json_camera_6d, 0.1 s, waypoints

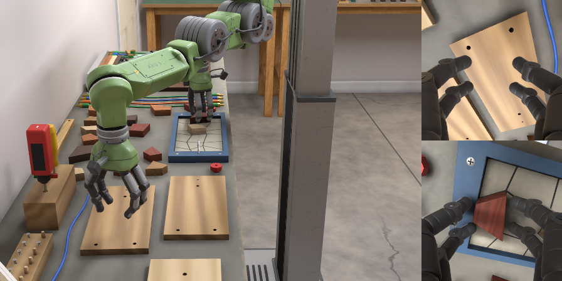R -32 -85 1812, 2 90 43, 28 41 -87, 45, tips 19 -31 147, 18 30 147, -18 30 146, -18 -30 147. L -192 134 1174, 0 92 40, -93 -14 33, 48, tips 18 32 147, 18 -32 147, -18 -32 147, -18 32 147. Base. Camera 679, 0 -92 -40
{"right": {"position": [-0.032, -0.085, 1.812], "rotation": [0.959, -0.143, 0.244, 0.282, 0.409, -0.868], "gripper": 0.045, "thumb": [0.019, -0.031, 0.147], "index": [0.018, 0.030, 0.147], "middle": [-0.018, 0.030, 0.146], "ring": [-0.018, -0.030, 0.147]}, "left": {"position": [-0.192, 0.134, 1.174], "rotation": [-0.360, 0.372, -0.856, -0.933, -0.142, 0.331], "gripper": 0.048, "thumb": [0.018, 0.032, 0.147], "index": [0.018, -0.032, 0.147], "middle": [-0.018, -0.032, 0.147], "ring": [-0.018, 0.032, 0.147]}, "base": [0.000, 0.000, 0.000]}

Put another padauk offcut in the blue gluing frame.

{"right": {"position": [-0.032, -0.121, 1.796], "rotation": [0.959, -0.143, 0.244, 0.282, 0.409, -0.868], "gripper": 0.045, "thumb": [0.019, -0.032, 0.147], "index": [0.018, 0.030, 0.147], "middle": [-0.018, 0.031, 0.146], "ring": [-0.018, -0.030, 0.147]}, "left": {"position": [-0.191, 0.134, 1.173], "rotation": [-0.369, 0.366, -0.854, -0.929, -0.147, 0.339], "gripper": 0.048, "thumb": [0.018, 0.032, 0.147], "index": [0.018, -0.032, 0.147], "middle": [-0.018, -0.032, 0.147], "ring": [-0.018, 0.032, 0.147]}, "base": [0.000, 0.000, 0.000]}
